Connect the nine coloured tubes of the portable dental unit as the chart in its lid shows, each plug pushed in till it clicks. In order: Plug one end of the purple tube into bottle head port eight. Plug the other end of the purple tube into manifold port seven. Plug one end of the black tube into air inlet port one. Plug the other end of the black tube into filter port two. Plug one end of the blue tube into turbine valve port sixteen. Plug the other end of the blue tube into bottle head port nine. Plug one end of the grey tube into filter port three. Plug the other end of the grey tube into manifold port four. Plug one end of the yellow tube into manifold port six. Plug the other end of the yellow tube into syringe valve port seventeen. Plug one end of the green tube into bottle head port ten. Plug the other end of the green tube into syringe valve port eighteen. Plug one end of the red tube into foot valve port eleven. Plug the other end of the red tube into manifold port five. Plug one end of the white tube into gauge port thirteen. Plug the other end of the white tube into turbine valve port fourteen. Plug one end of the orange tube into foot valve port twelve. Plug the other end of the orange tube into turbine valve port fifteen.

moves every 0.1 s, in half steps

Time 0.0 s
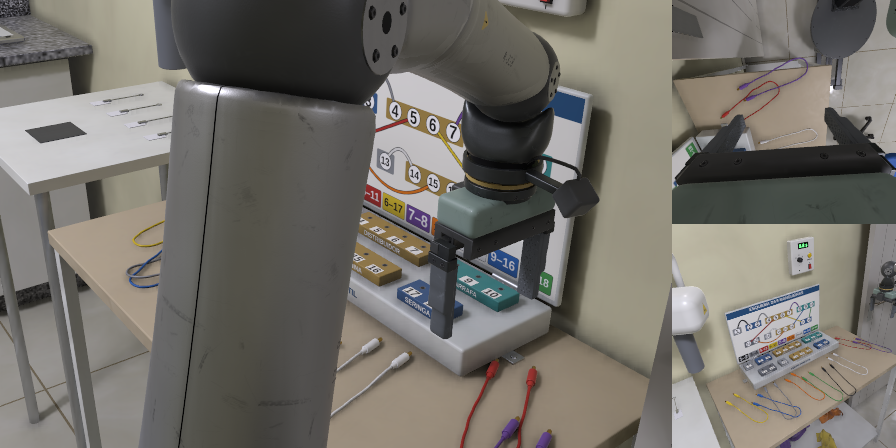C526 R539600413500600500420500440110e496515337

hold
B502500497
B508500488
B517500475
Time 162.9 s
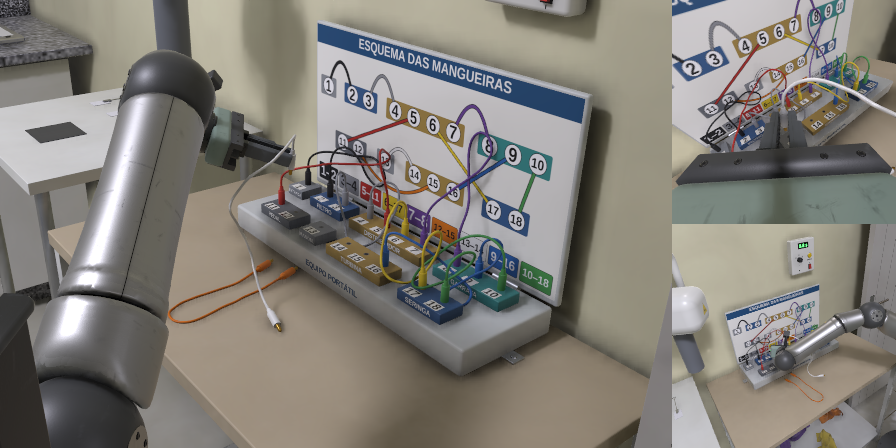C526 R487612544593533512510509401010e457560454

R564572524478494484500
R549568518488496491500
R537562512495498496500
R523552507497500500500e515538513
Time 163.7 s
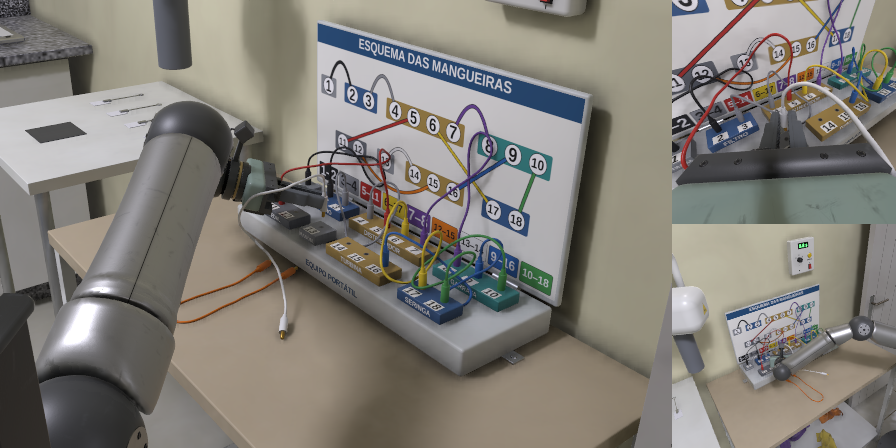C526 R498631548595529511512500401010e461575461

hold
hold
hold
hold
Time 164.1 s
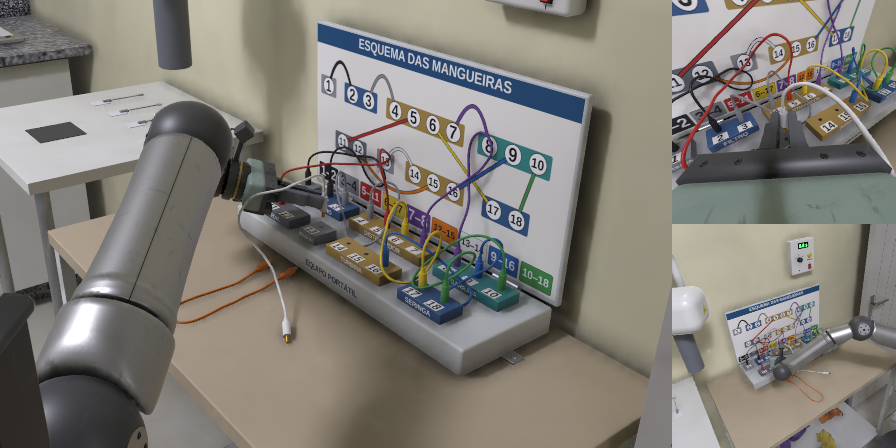C526 R498631548595529511512500401010e461575461

hold
hold
hold
hold
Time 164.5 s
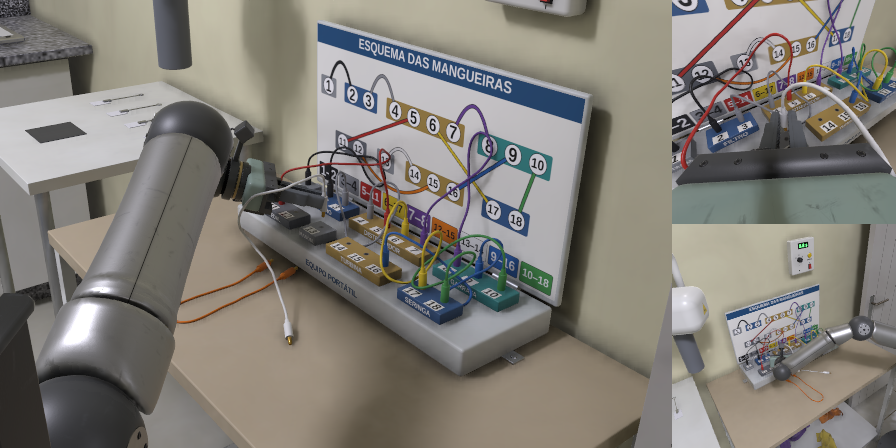C526 R498631548595529511512500401010e461575461

hold
hold
hold
hold
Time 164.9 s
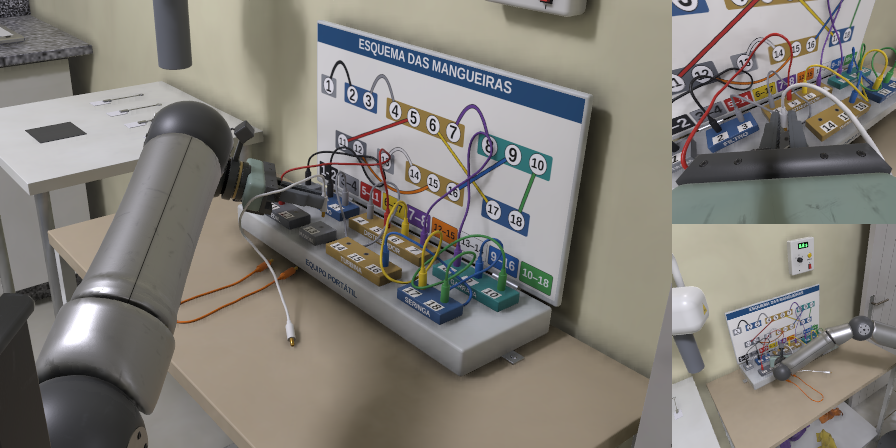C526 R498631548595529511512500401010e461575461

hold
hold
hold
hold
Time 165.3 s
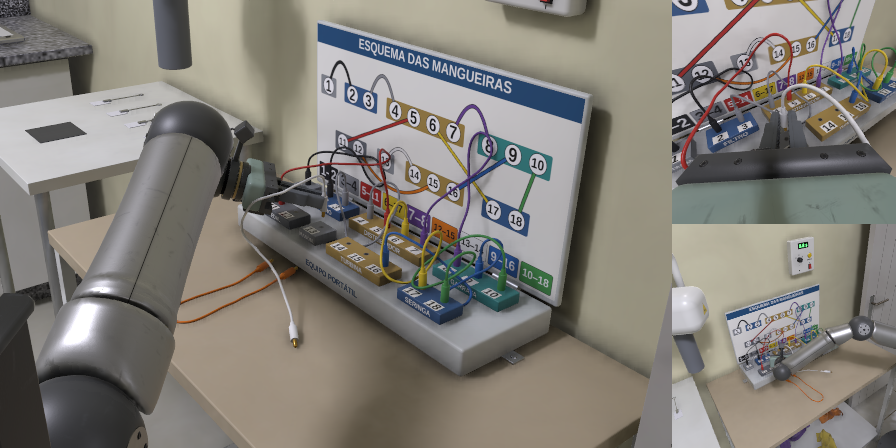C526 R498631548595529511512500401010e461575461

hold
hold
hold
hold
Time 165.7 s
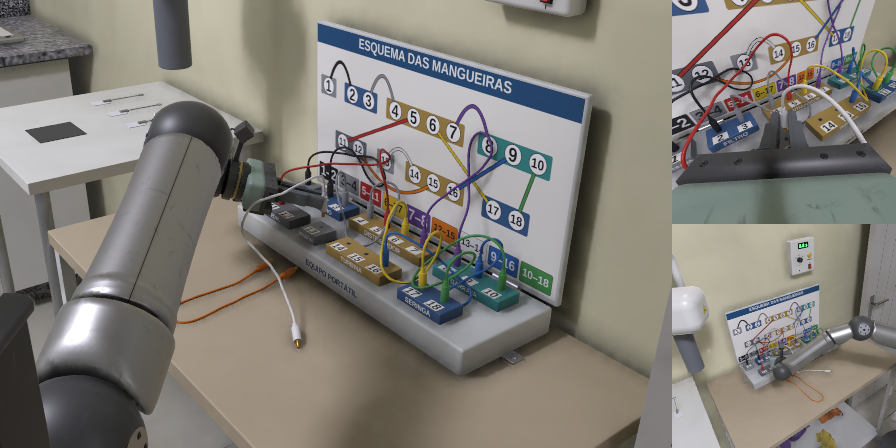C526 R498631548595529511512500401010e461575461

hold
hold
hold
hold
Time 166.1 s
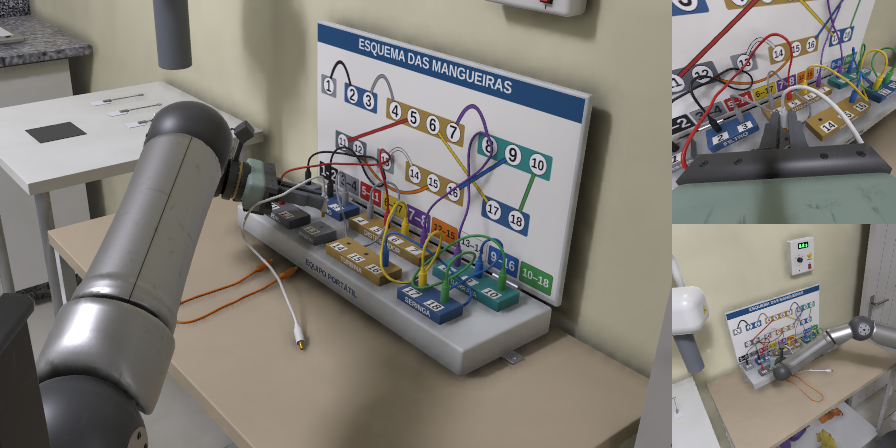C526 R498631548595529511512500401010e461575461

hold
hold
hold
hold
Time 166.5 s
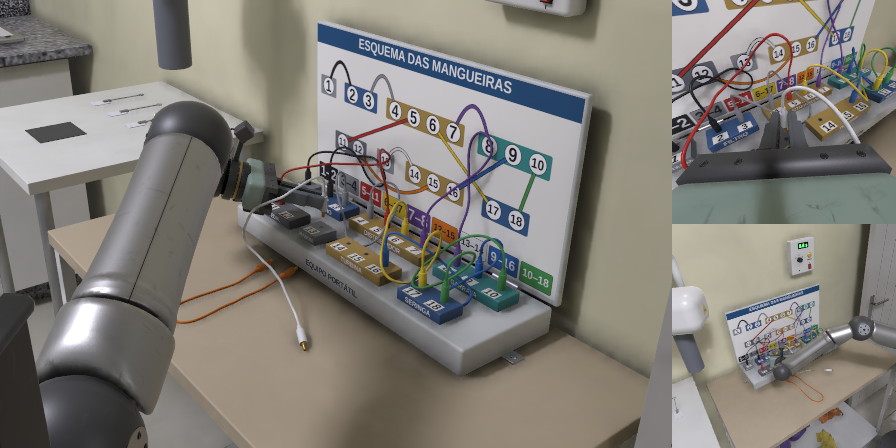C526 R498631548595529511512500401010e461575461

hold
hold
hold
hold
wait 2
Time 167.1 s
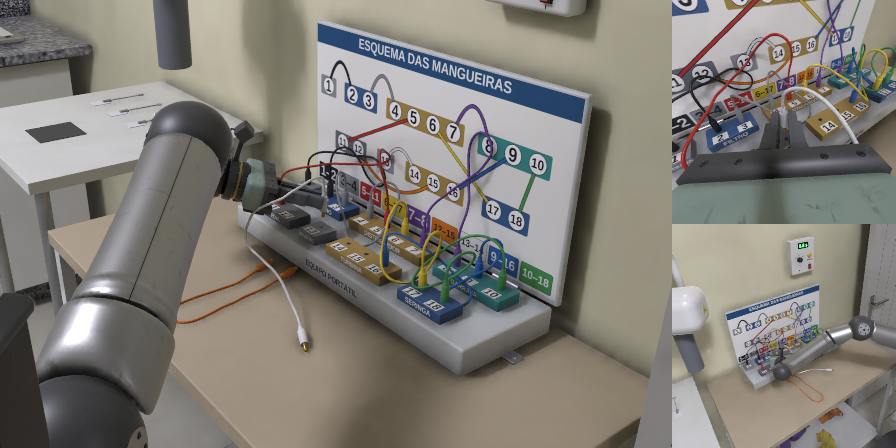C526 R498631548595529511512500401010e461575461

hold
hold
hold
hold
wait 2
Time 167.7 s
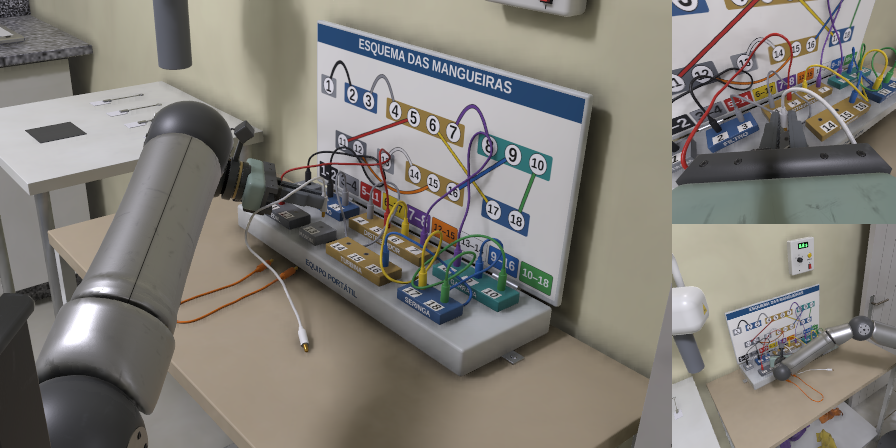C526 R498631548595529511512500401010e461575461

hold
hold
hold
hold
hold
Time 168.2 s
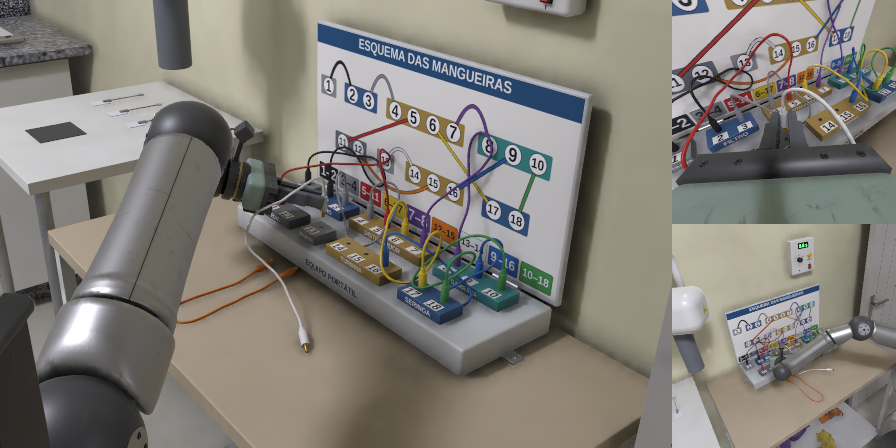C526 R498631548595529511512500401010e461575461

hold
hold
hold
hold
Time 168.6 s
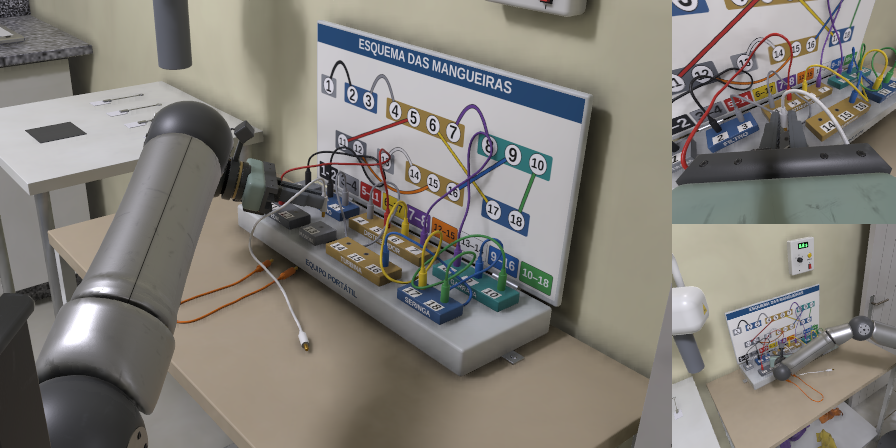C526 R498631548595529511512500401010e461575461

R497508500499498496500
R493516498500498493500
R494520499
R499518498
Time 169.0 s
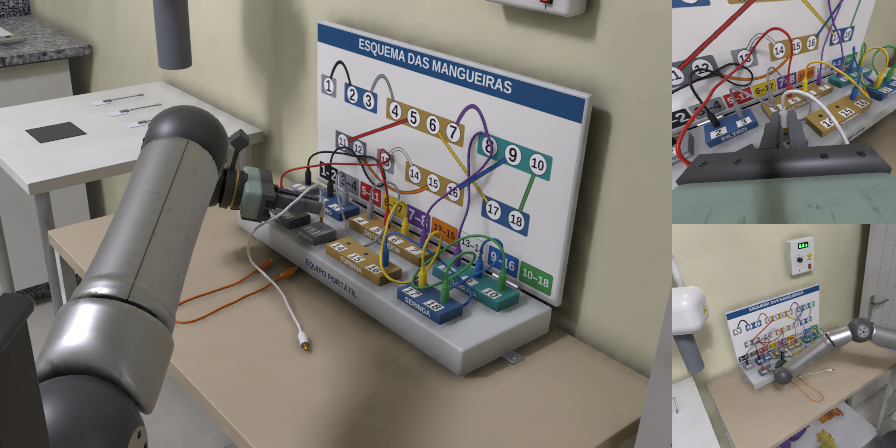C526 R497633547596526512513499401010e459577462

R500516500
R500516500
R500516500
R500516500
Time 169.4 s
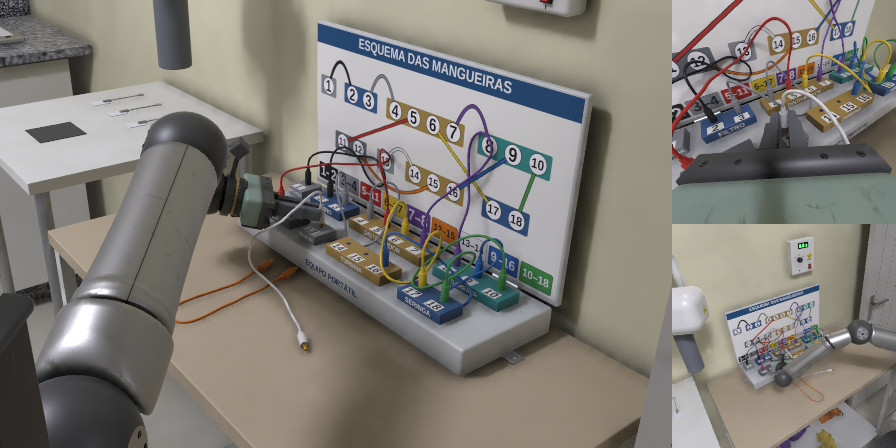C526 R497636547596525512513500401010e459579462

R500520500
R500520500
R500524500
R500526500
